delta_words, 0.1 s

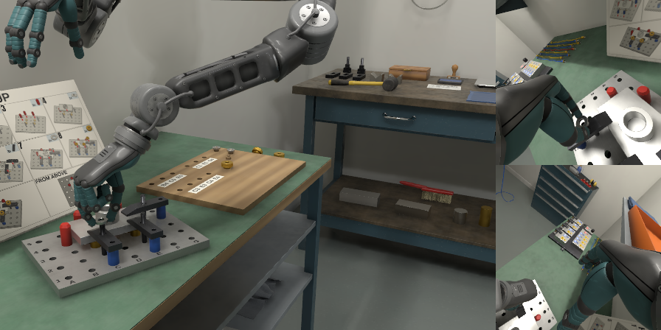R -317 101 850, 0 100 0, -38 0 -93, 96, tips 15 -12 123, 21 106 124, 4 106 125, -13 107 122. L -256 379 818, 0 100 -1, 83 1 56, 10, tips 17 -29 124, 16 -62 125, 6 -45 63, -11 -43 55. Base. Camera 471, 0 32 95, 100 -1 0

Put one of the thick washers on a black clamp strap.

R right 0 L right 2 down 4 near 1 tipnear 1 tipleft 1 close 10t501490498i501510497m500500500r500500500
